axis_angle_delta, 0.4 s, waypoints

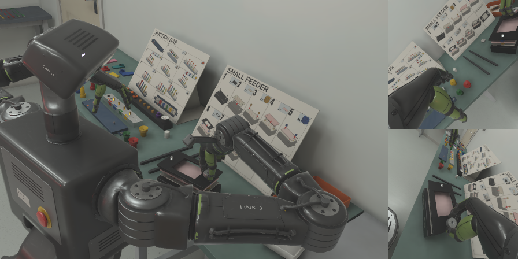R 395 -83 909, 0 1 -100, 54 84 1, 21, tips 15 27 125, 23 62 125, 7 64 125, -10 43 56, -22 41 51. L 380 329 966, 0 0 -100, -90 43 0, 96, tips 15 9 124, 21 -103 125, 4 -102 125, -12 -103 122, -28 -102 104. Base. Camera -315 -624 1563, 66 56 -50, 67 -74 5

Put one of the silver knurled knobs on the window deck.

right position: 0.1 0.0 -0.4; rotation: 0.00 0.01 -1.00 37.4; gripper: 0.5; thumb: 0.1 1.3 -0.3; index: -0.1 -0.6 -0.2; middle: -0.1 -0.6 -0.2; ring: 0.0 0.0 0.0; little: 0.0 0.0 0.0
left position: 0.0 0.0 0.0; gripper: 9.6; thumb: 0.0 0.0 0.0; ring: 0.0 0.0 0.0; little: 0.0 -0.1 0.0
base: 0.0 0.0 0.0
